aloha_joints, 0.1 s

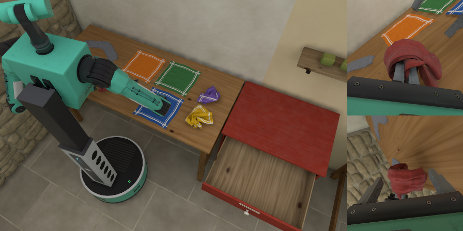R joints 17 36 -71 97 -138 10 -95, 418 -5 935, 36 79 -50, -34 -38 -86, 97. L joints -23 20 -27 99 157 1 172, 405 114 921, 81 -46 -36, -58 -58 -57, 5. Torso joints 939. Base. Camera -537 -849 2385, 48 20 -85, 34 -94 -4
[-0.399, 0.351, -0.465, 1.728, 2.739, 0.012, 3.005, 0.04, 0.296, 0.624, -1.245, 1.696, -2.417, 0.182, -1.662, 0.88, 0.939, 0.000, 0.000, 0.000]

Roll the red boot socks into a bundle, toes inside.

[-0.399, 0.351, -0.465, 1.728, 2.741, 0.012, 3.007, 0.00, 0.353, 0.589, -1.361, 1.618, -2.305, 0.029, -1.635, 0.88, 0.939, 0.000, 0.000, -0.001]
